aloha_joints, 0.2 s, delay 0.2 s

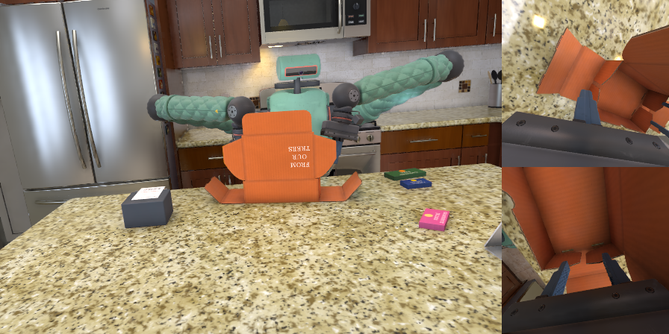R joints 111 40 -103 97 105 -89 -35, 811 -181 997, 0 -1 -100, 100 -1 0, 61. L joints 123 40 -115 106 -72 63 -104, 787 108 1023, 23 -22 -95, 23 -93 27, 0. Torso joints 516. Base. Camera 1951 -3 1307, -96 -14 -24, -12 99 -8
[2.149, 0.690, -2.013, 1.854, -1.261, 1.097, -1.815, 0.00, 1.933, 0.703, -1.800, 1.687, 1.830, -1.548, -0.612, 0.56, 0.516, 0.000, 0.000, 0.000]

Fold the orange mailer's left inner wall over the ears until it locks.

[2.128, 0.790, -2.041, 1.821, -1.374, 1.080, -2.115, 0.00, 1.925, 0.703, -1.803, 1.687, 1.831, -1.542, -0.611, 0.56, 0.516, 0.000, 0.000, 0.000]
